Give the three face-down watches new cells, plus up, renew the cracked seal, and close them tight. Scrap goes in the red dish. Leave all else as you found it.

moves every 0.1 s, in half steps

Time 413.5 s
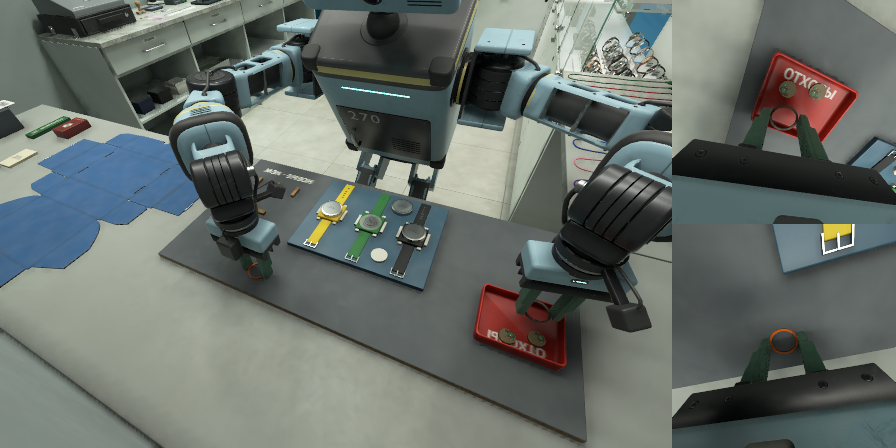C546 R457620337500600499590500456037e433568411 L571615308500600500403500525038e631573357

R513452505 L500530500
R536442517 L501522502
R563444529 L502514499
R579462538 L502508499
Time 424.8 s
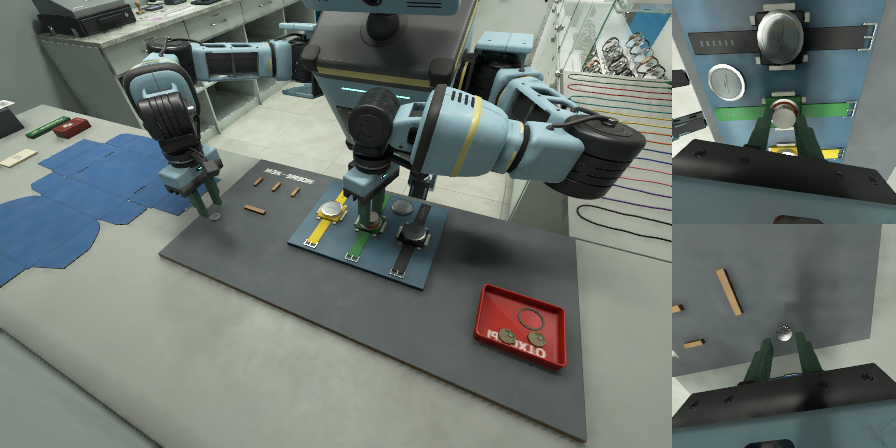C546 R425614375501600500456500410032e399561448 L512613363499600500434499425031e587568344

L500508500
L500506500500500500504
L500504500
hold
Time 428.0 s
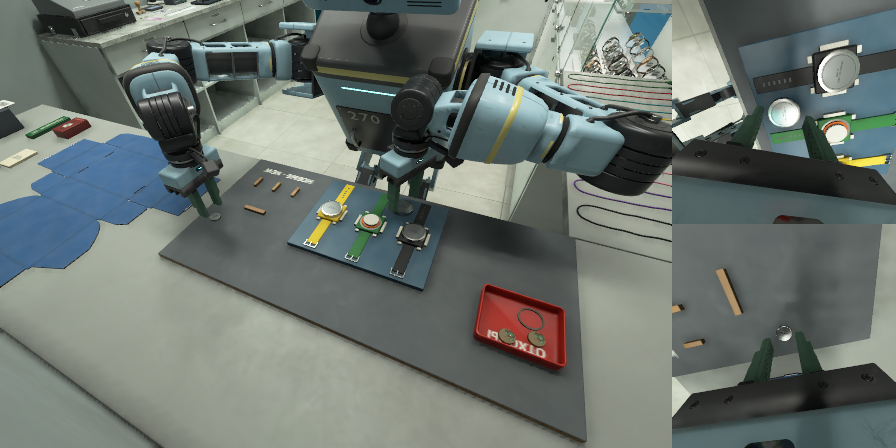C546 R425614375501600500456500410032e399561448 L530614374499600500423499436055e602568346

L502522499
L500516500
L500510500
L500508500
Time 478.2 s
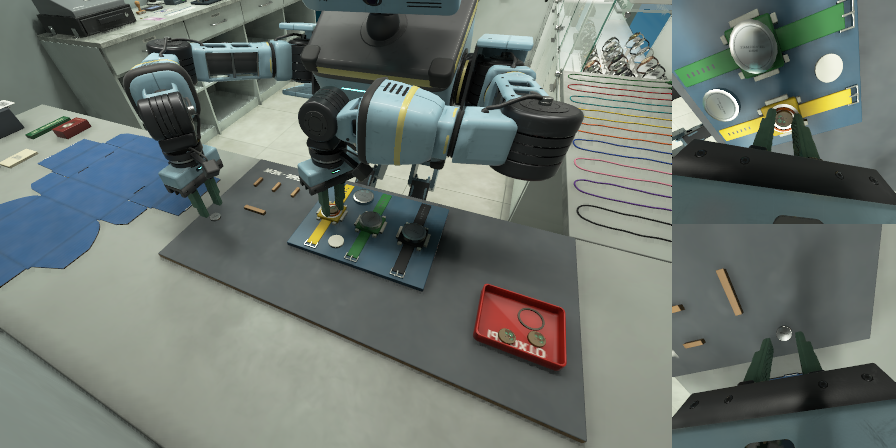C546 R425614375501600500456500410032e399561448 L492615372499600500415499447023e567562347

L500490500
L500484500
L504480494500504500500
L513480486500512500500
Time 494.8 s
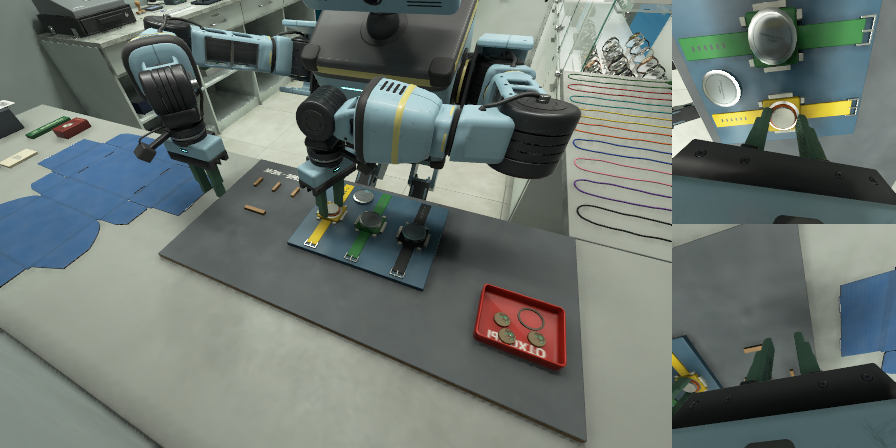C546 R429605378500600499410501543029e401551450 L491615373499600501430500429035e566561348

L504500505
L504500505
L503498503
L500494500
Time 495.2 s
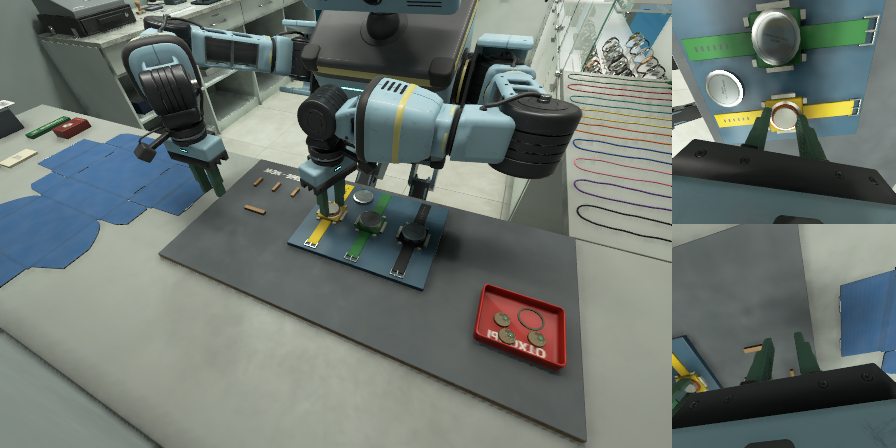C546 R429605378500600499410501543029e401551450 L492615373499600500430500429035e566561348

L499488498
L499482498
L498478496
L497486499
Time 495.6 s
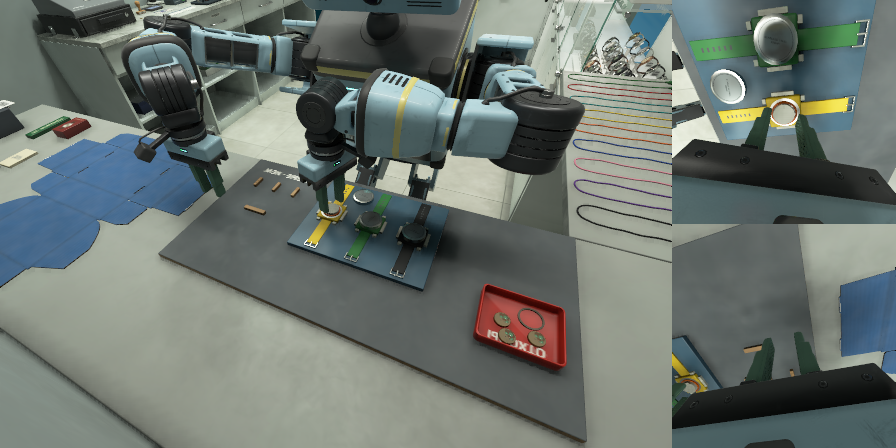C546 R429605378500600499410501543029e401551450 L492611373499600500430500429035e566559348

L498496501
hold
hold
L509498507500506500500
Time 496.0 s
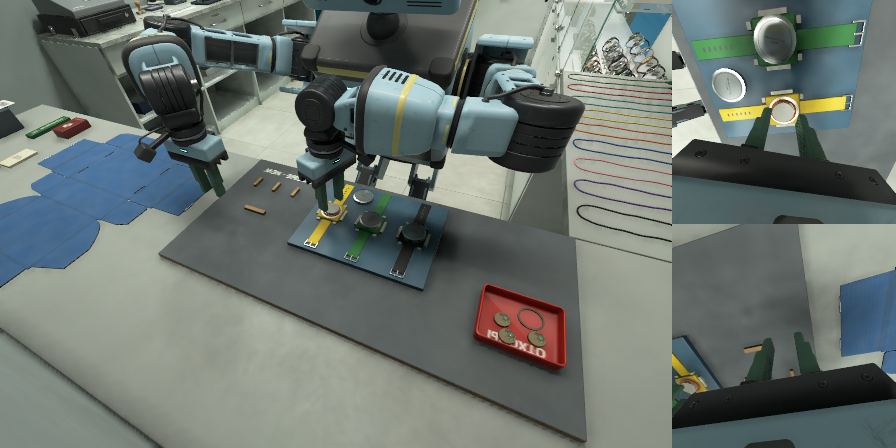C546 R429605378500600499410501543029e401551450 L492610373499600500429500429035e566559348

L522494515500512500520
L539494525500514500500
L554500533500514500500
L558506538500516500500
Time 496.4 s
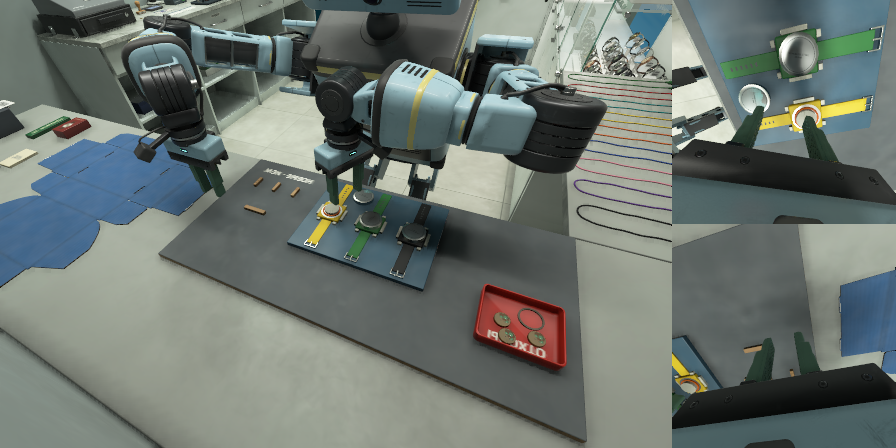C546 R429605378500600499410501543029e401551450 L502610379499600500422499438055e572558347

L555510537500516500500
L542512527500514500500
L527510517500514500500
L512506508
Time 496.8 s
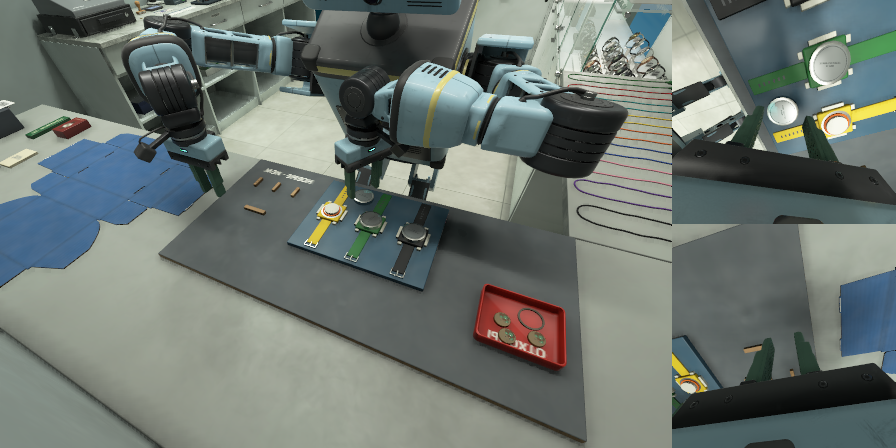C546 R429605378500600499410501543029e401551450 L510612384498600500415499447055e578560346

hold
hold
L500512500
L500522500
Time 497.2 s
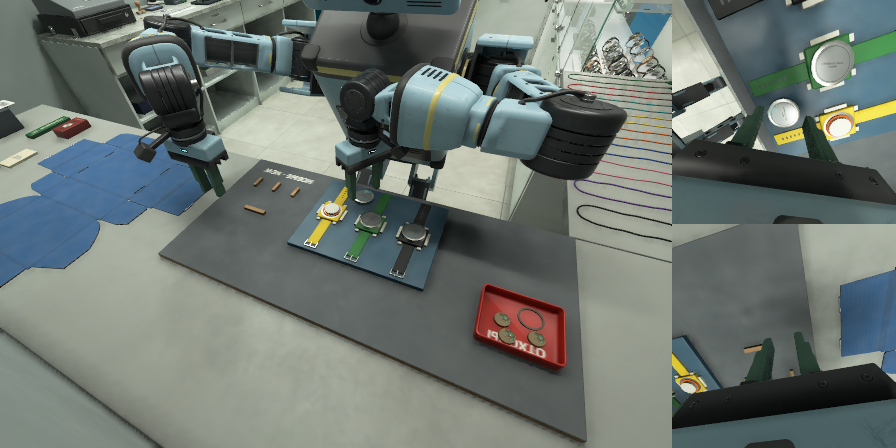C546 R429605378500600499410501543029e401551450 L510614384499600500415499447055e578560346

L500522500
L500516500
L500512500
L500508500
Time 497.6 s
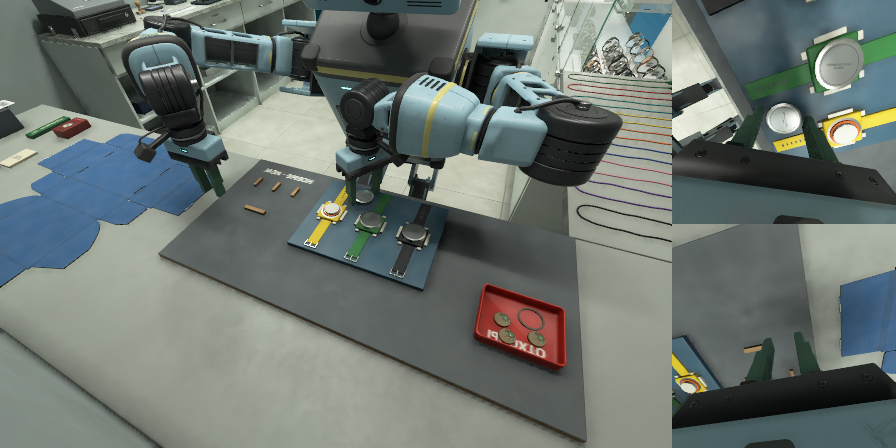C546 R429605378500600499410501543029e401551450 L510617384499600500415499447055e578563345

hold
hold
L500500500500500500460
L500500500500500500460
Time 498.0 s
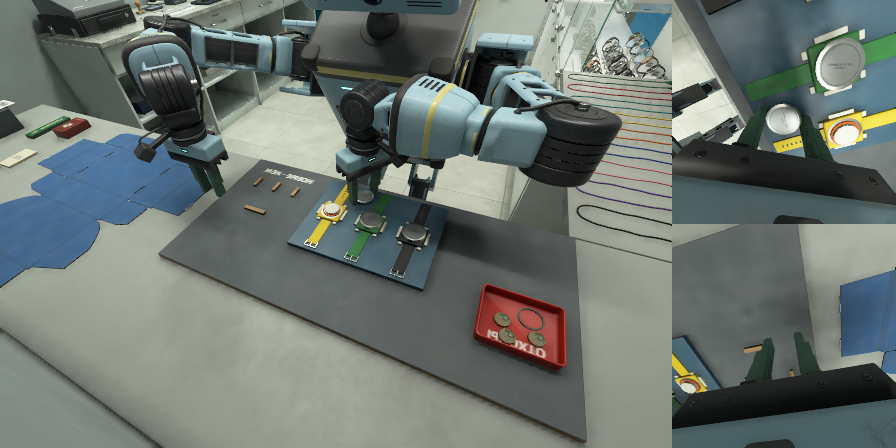C546 R429605378500600499410501543029e401551450 L510618384499600500415499447046e578563345

L500500500500500500460
L500500500500500500490
L500498500500500500490
L500494500500500500490
L499488498500498500500
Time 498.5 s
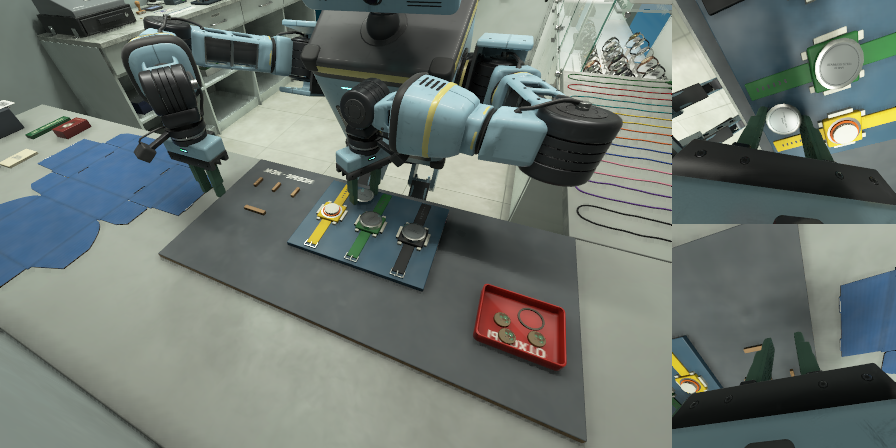C546 R429605378500600499410501543029e401551450 L510617384499600500416499447046e578563345

L494474496500490500500
L485462491500480500500
L466460478499478498500
L446464465502476499500
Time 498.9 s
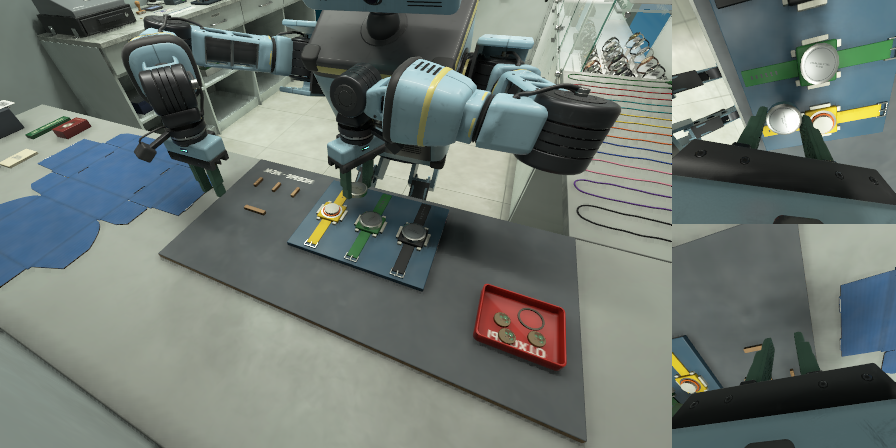C546 R429605378500600499410501543029e401551450 L504609381499600500424500435046e576559346

L438478462500476500500
L442492462498476501500
L455500472498476501500
L470500480500478500500
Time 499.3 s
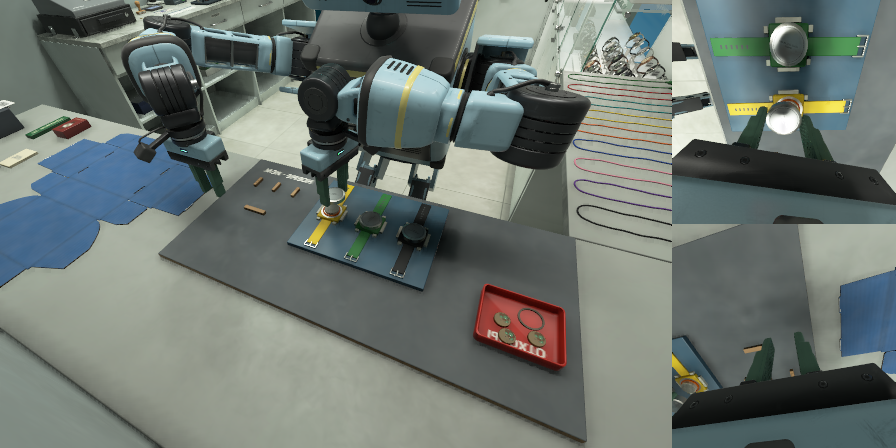C546 R429605378500600499410501543029e401551450 L493607374500600500437500422046e567557348

L485500491500486500500
L497500497
hold
hold
hold
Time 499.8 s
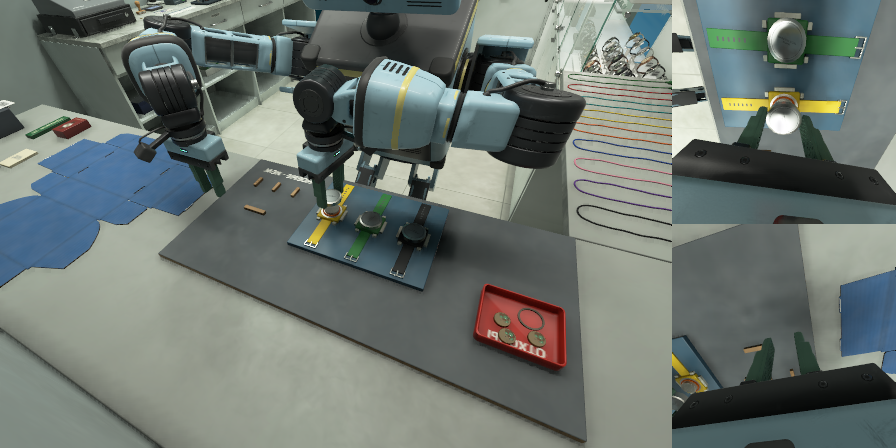C546 R429605378500600499410501543029e401551450 L492607373500600500441500420046e566557349

L500514500
L500528500
L500530500
L501526502
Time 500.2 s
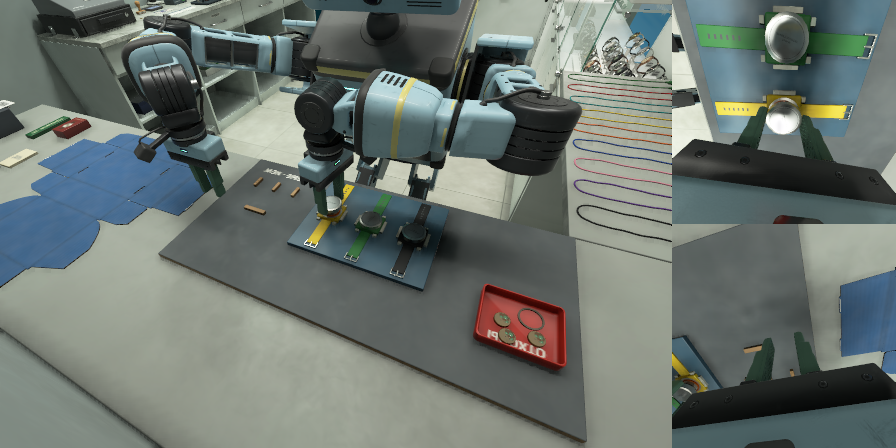C546 R429605378500600499410501543029e401551450 L492612373500600500441500420046e566560348

L501518502
L500510500e500500500
L499506498e500498500
L500506500500508500500e500502500
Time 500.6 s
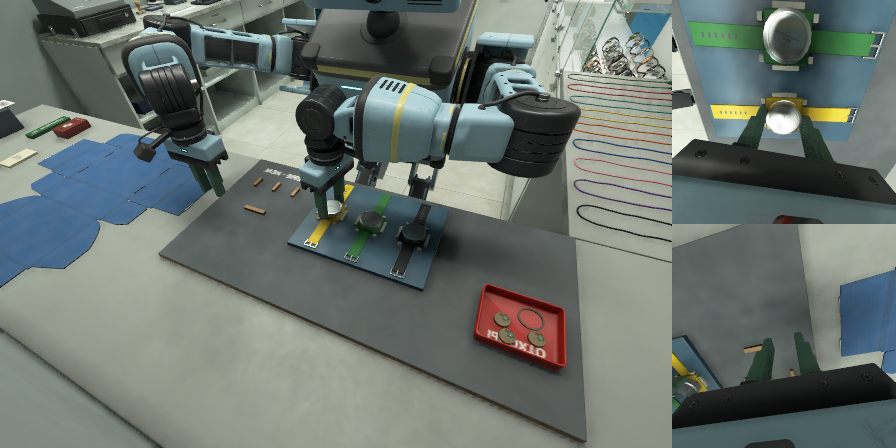C546 R429604378500600499410501544029e401550450 L492615373500600500440500420046e566560348

R500500500 L500506500500546500500e504504498
L500502500500588500500
L500500500500606500500
L500500500500610500500
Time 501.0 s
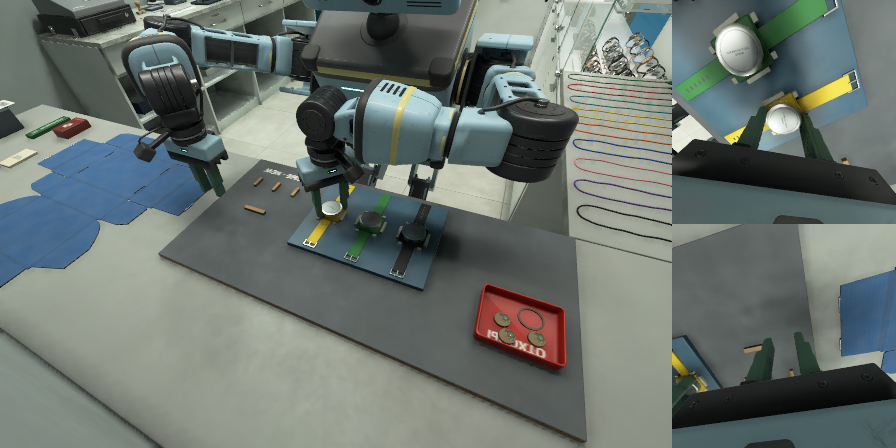C546 R429604378500600499410501543029e401551450 L492615373499600500404499473046e566562348

L500500500500608500500
L500500500500608500500
L500500500500608500500
L500500500500610500500
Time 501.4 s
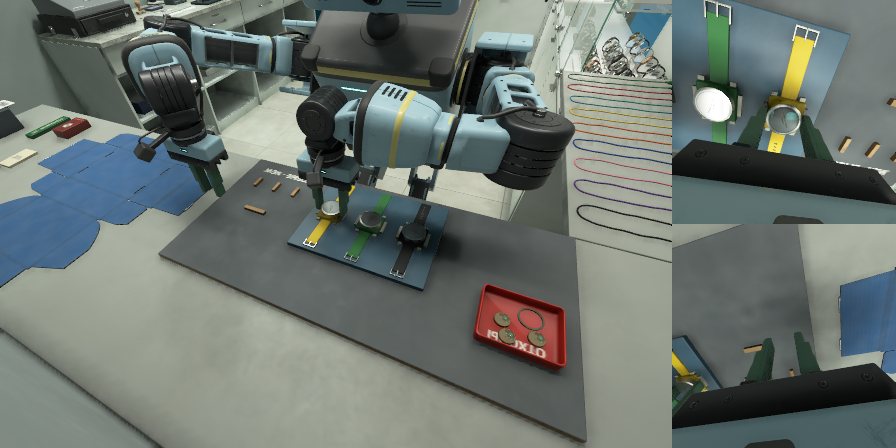C546 R429604378500600499410501543029e401551450 L492615373499600500415499553046e566565347

L500500500500610500500e502502499
L500500500500608500500
L500500500500608500500
L500500500500610500500
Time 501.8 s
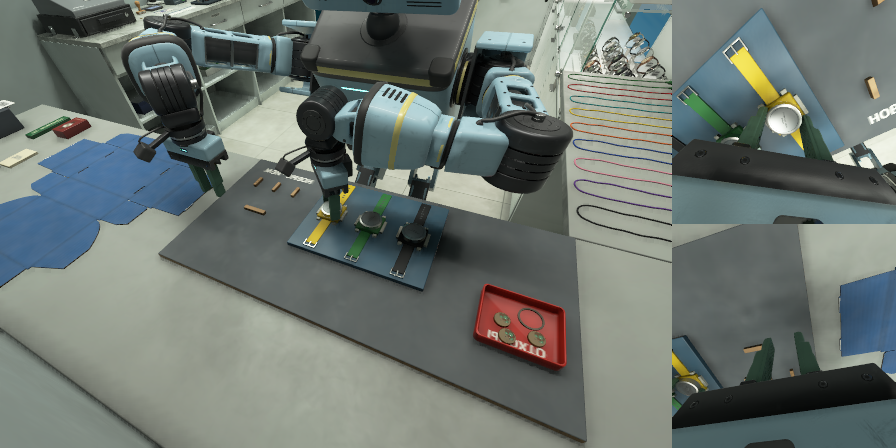C546 R429604378500600499410501543029e401551450 L492615373499600500482500598046e565567347

L500500500500610500500
L500500500500608500500
L500500500500608500500
L500500500500610500500e500502500
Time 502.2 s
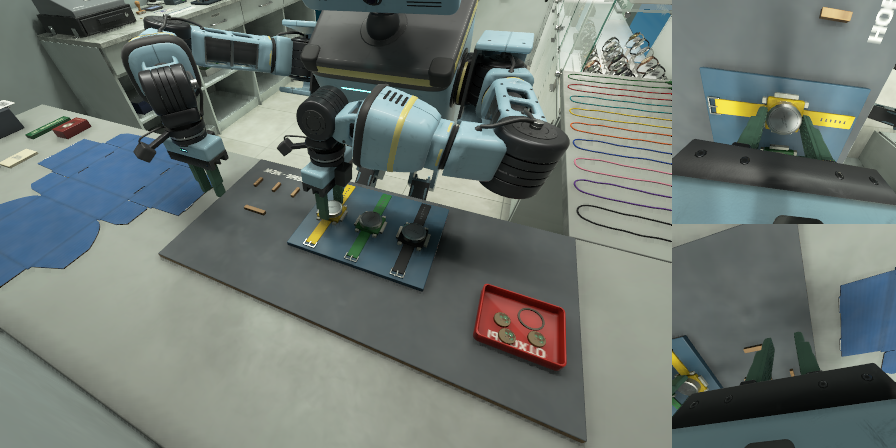C546 R429604378500600499410501543029e401551450 L492615373499600500561501579046e565569347

L500500500500610500500
L500500500500608500500
L500500500500608500500
L500500500500608500500
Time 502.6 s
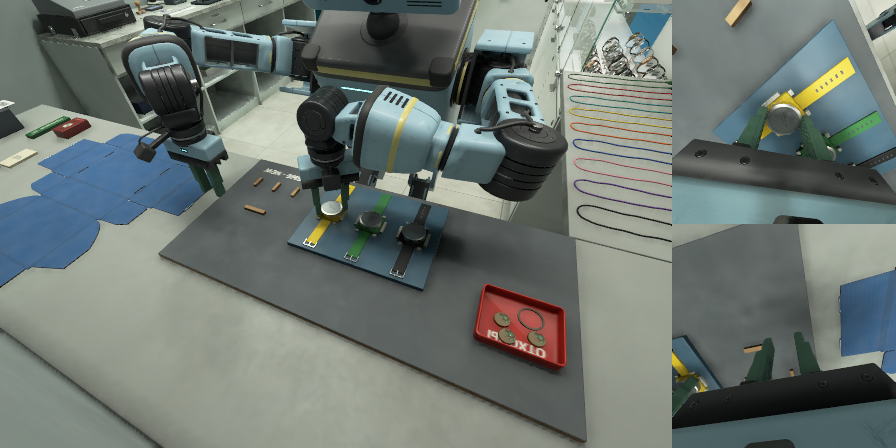C546 R429604378500600499410501543029e401550450 L492615373499600500600501508046e565570347

L500500500500608500500
L500500500500610500500e500500500
L500500500500610500500
L500500500500608500500
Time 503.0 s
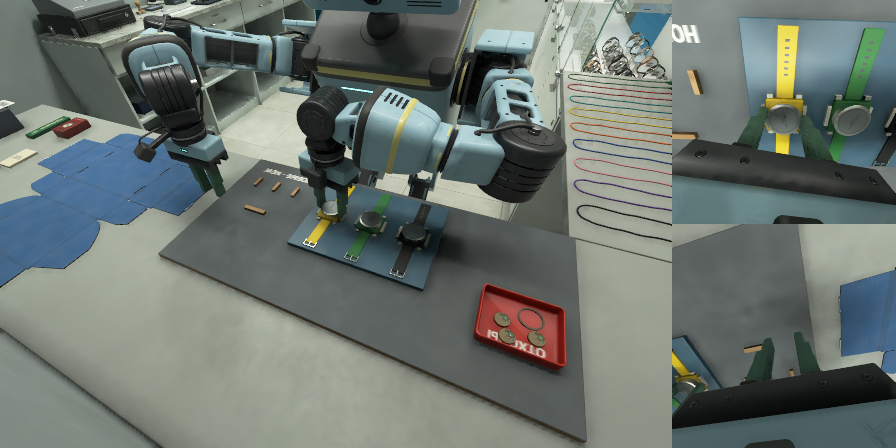C546 R429604378500600499410501543029e401551450 L492615373499600500573501432046e565571347

L500500500500608500500
L500500500500610500500
L500500500500610500500
L500500500500602500500
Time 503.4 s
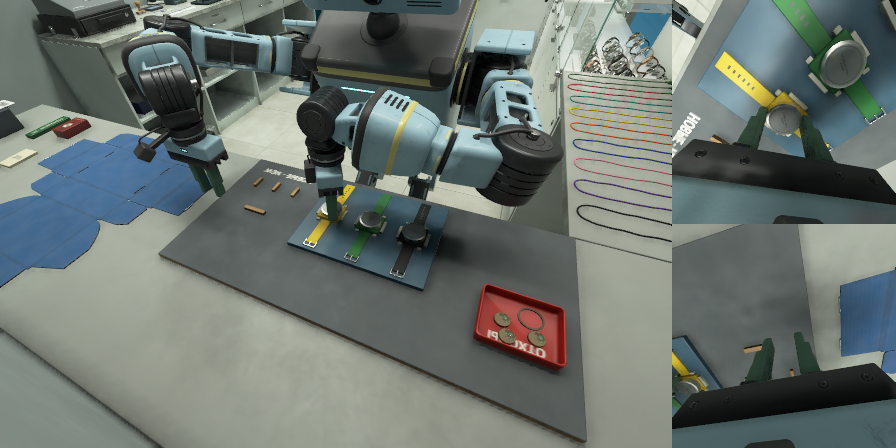C546 R429604378500600499410501543029e401550450 L492615373499600500499500400046e565572347

L500500500500562500500
L500500500500522500514
L500500500500504500509
hold
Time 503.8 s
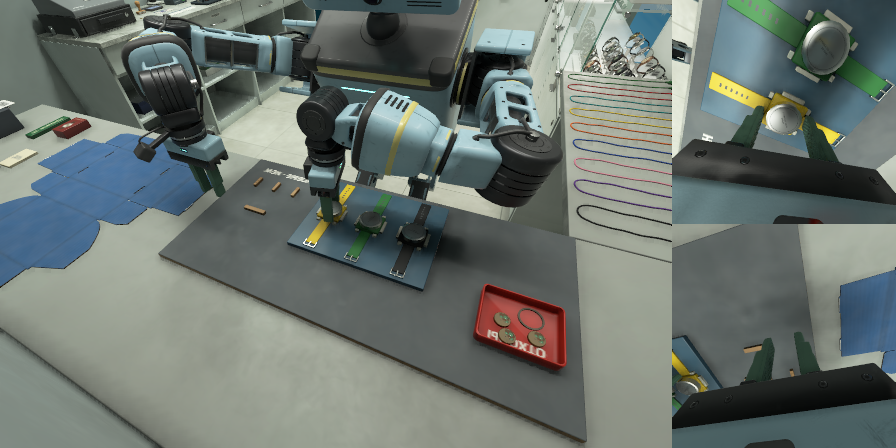C546 R429604378500600499410501543029e401550450 L492615373499600500480500402055e565573347

hold
L500500500500492500500
L500500500500454500500e498492501
L500500500500412500500
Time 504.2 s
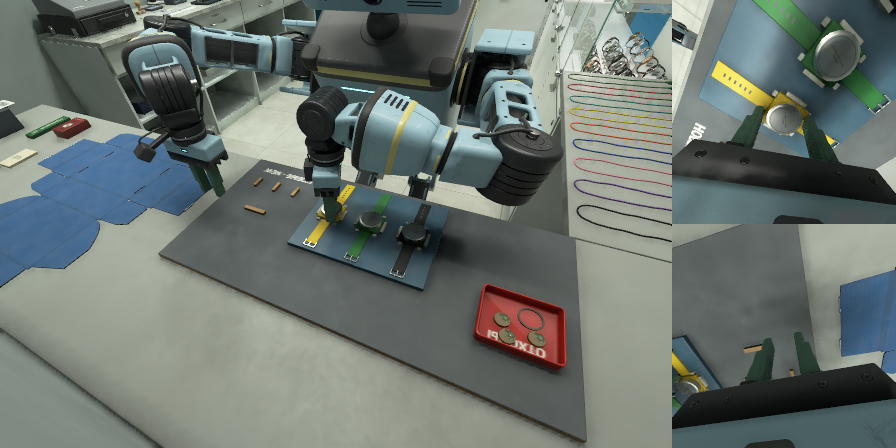C546 R429604378500600499410501543029e401551450 L492615373499600500505500400055e565572347

L500500500500394500500
L500500500500392500500
L500500500500392500500
L500500500500392500500e500492500
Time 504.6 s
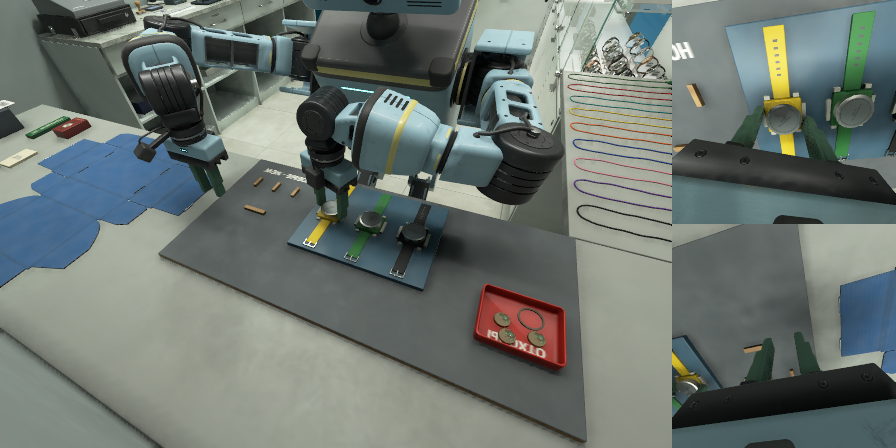C546 R429604378500600499410501543029e401551450 L492615373499600500577501436055e565572347

L500500500500390500500
L500500500500398500500
L500500500500438500500
L500500500500478500500
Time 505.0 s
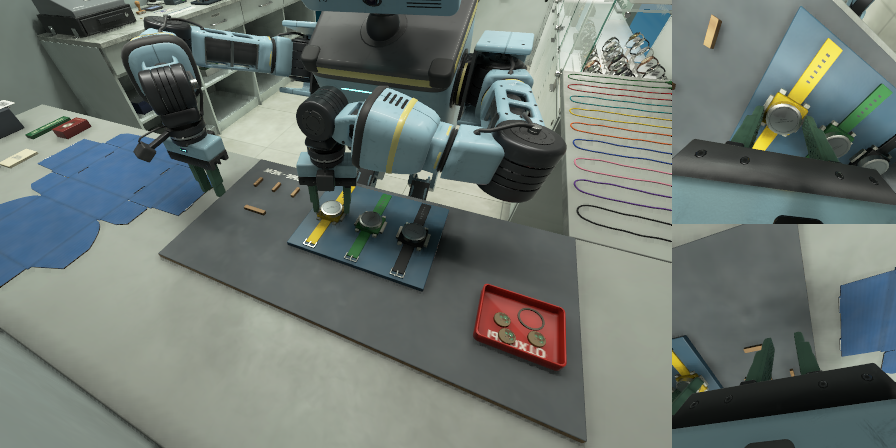C546 R429604378500600499410501543029e401551450 L492615373499600500599501489055e565571347

hold
L500500500500500500460
L500500500500502500460
L500500500500502500460
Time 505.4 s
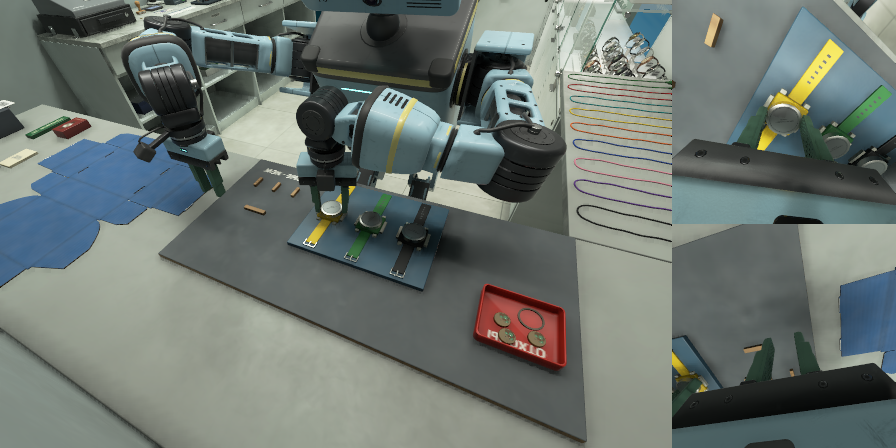C546 R429604378500600499410501543029e401551450 L492615373499600500600501490046e565571347

L500500500500500500490
L500500500500508500490
L500500500500546500490
L500500500500588500500
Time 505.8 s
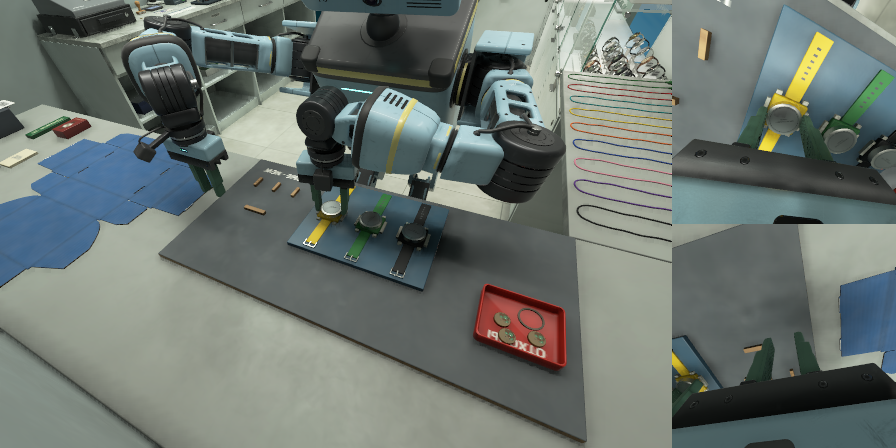C546 R429604378500600499410501543029e401551450 L492615373499600500594501466046e565571347

L500500500500606500500e498502501
L500500500500608500500
L500500500500608500500
L500500500500608500500
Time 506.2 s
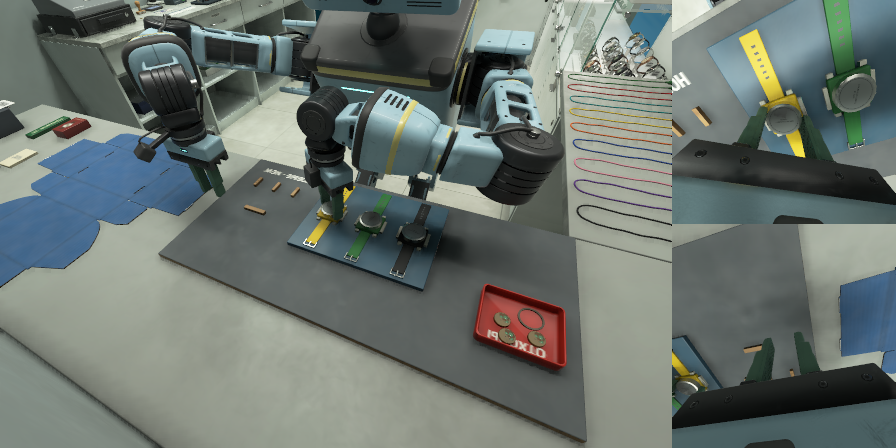C546 R429605378500600499410501543029e401551450 L492615373499600500539500408046e565572347

L500500500500610500500e500498500
L500500500500602500500
L500500500500562500500
L500500500500522500500
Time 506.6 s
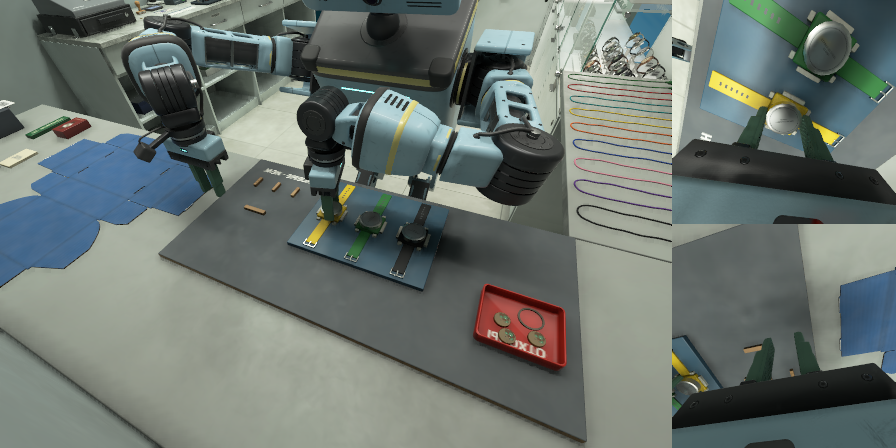C546 R429604378500600499410501543029e401551450 L492615373499600500481500402046e565572347

hold
hold
L500500500500498500514
L500500500500500500509
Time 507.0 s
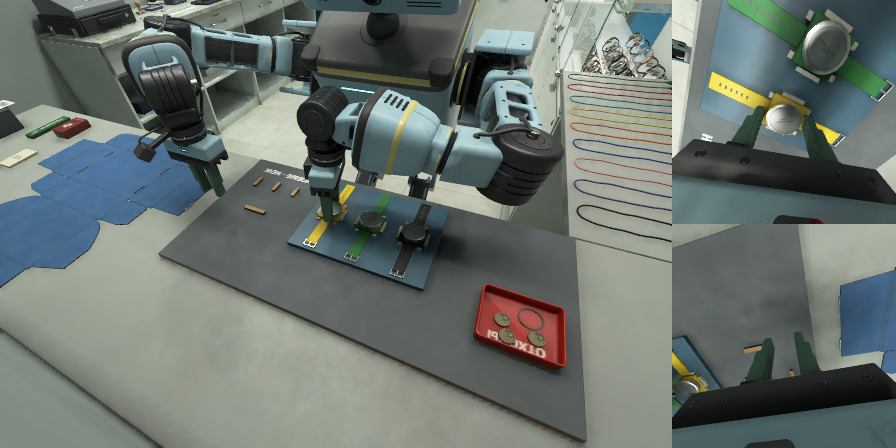C546 R429604378500600499410501543029e401551450 L492615373499600500480500402060e565572347

hold
hold
L500500500500492500500
L500500500500454500500
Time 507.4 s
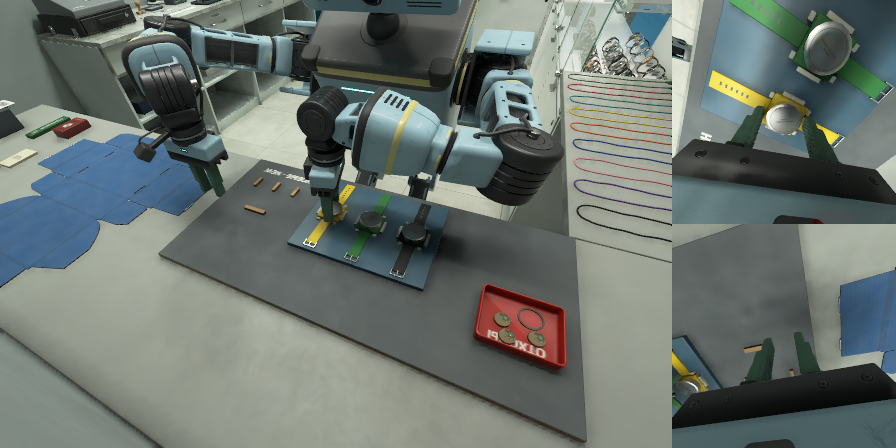C546 R429604378500600499410501543029e401551450 L492615373499600500487500401055e565572347

L500500500500416500500
L500500500500400500500
L500500500500396500500
L500500500500396500500
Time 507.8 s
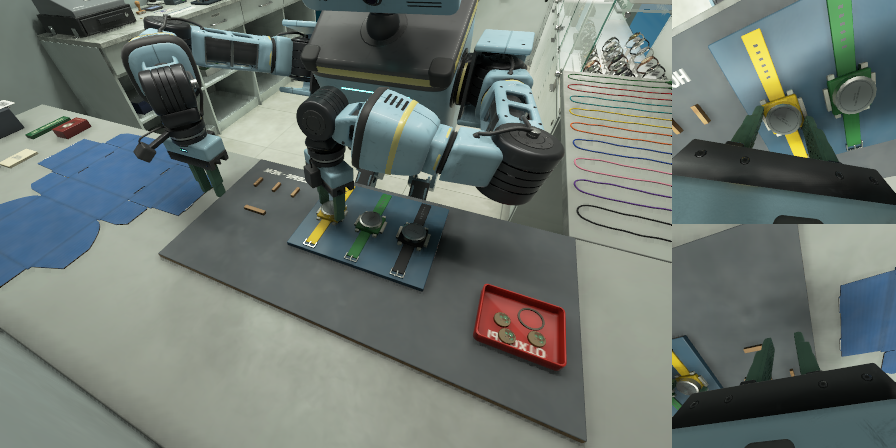C546 R429604378500600499410501543029e401551450 L492615373499600500559500419055e565572347

L500500500500396500500e500492500
L500500500500396500500
L500498500500396500500
L500500500500396500500
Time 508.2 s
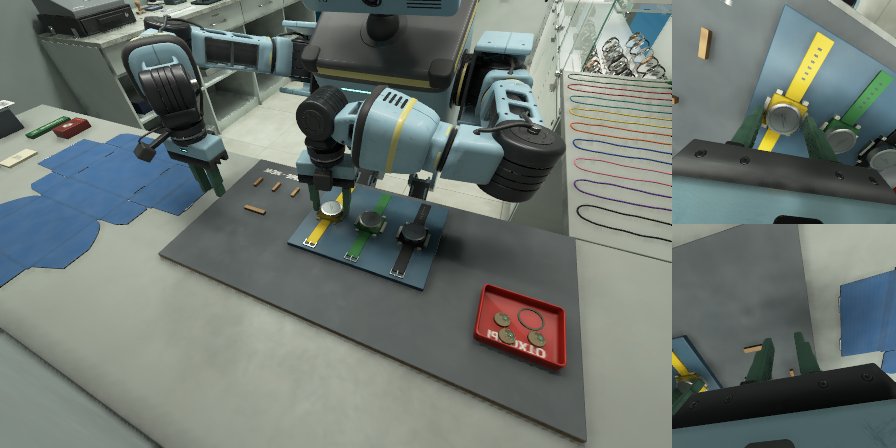C546 R429604378500600499410501543029e401551450 L492615373499600500599500486055e565571347

L500500500500396500500
L500500500500396500500e504488500
L500500500500394500500
L500500500500394500500
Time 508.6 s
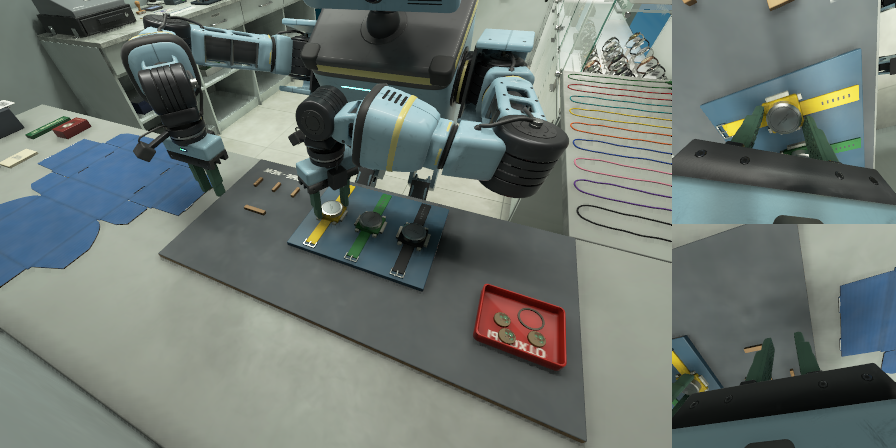C546 R429604378500600499410501544029e401550450 L492615373500600500579500562055e565569347

L500502500500396500500
L500500500498396501500
L500500500498396501500
L500498500500396500500
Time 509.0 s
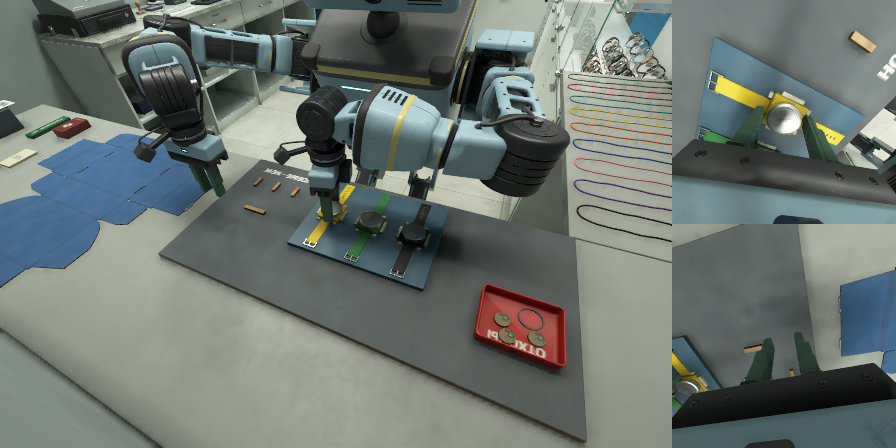C546 R429604378500600499410501543029e401550450 L492615373499600500511500599055e565568347

L500500500500396500500e500490500
Re502498499 L500500500500396500500
L500498500500396500500
L500500500500396500500
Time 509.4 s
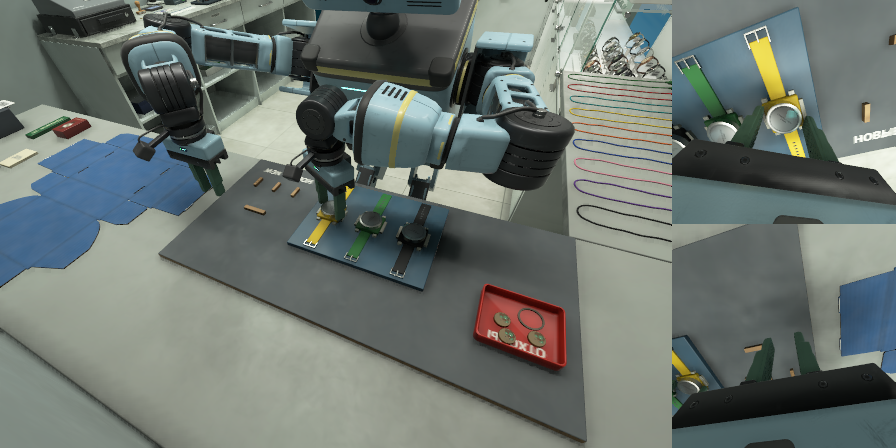C546 R429604378500600499410501544029e401550451 L492615373499600500436499577055e565565347

L500504500500396500500
L500500500500396500500
L500498500500396500500
L500498500500396500500
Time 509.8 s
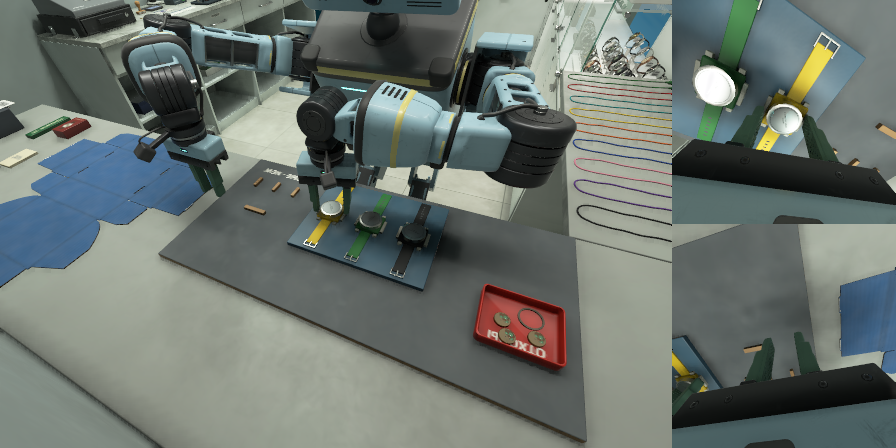C546 R429604378500600499410501543029e401550450 L492615373499600500400499508055e566564347

L500500500500396500500
L500500500500396500500
L500500500500404500500
L500500500500440500500
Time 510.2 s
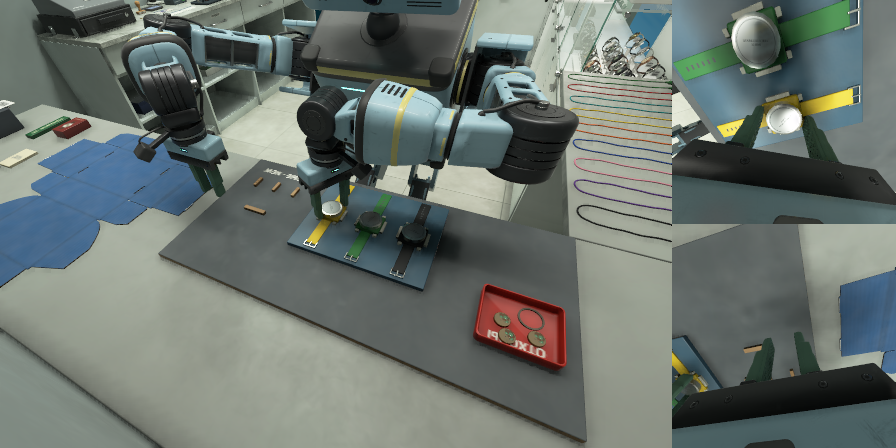C546 R429604378500600499410501543029e401550450 L492615373499600500420499440055e566563347

Le498490501
hold
L500500500500500500460
L500502500500500500460
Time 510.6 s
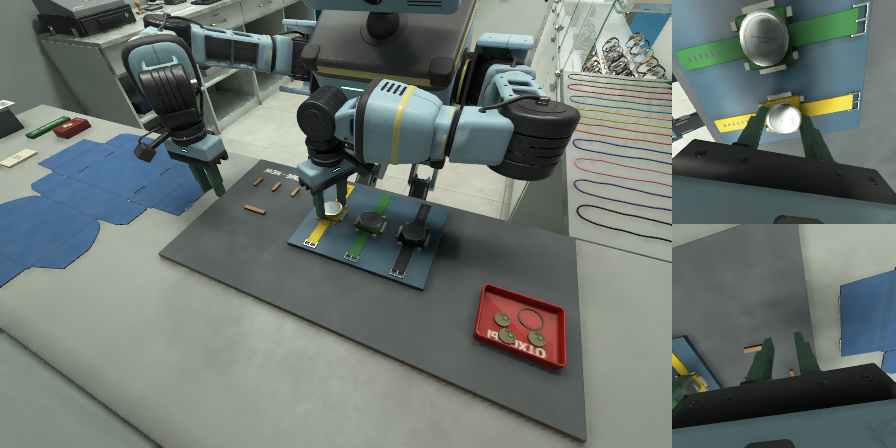C546 R429604378500600499410501543029e401550450 L492615373499600500423499436046e566562348

L500500500500500500460
L500500500500500500490
L500500500500508500490
L500500500500546500490
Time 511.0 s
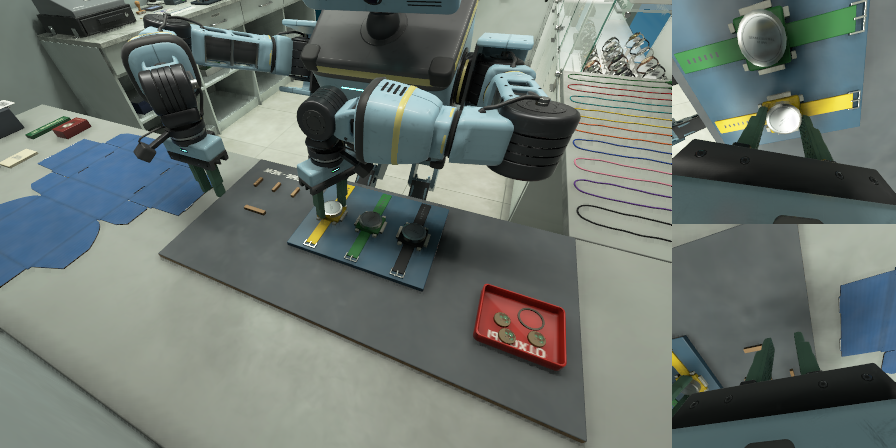C546 R429604378500600499410501543029e401550450 L492615373499600500421499438046e566562348

L500500500500584500500
L500500500500602500500
L500500500500604500500
L500500500500606500500
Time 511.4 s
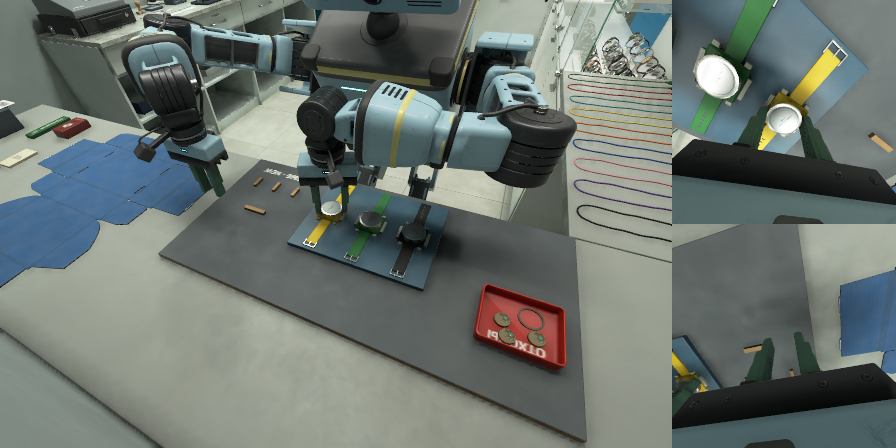C546 R429604378500600499410501543029e401550450 L492615373499600500401499515045e566564347

L500500500500606500500
L500500500500606500500
L500500500500606500500e502502499
L500500500500604500500
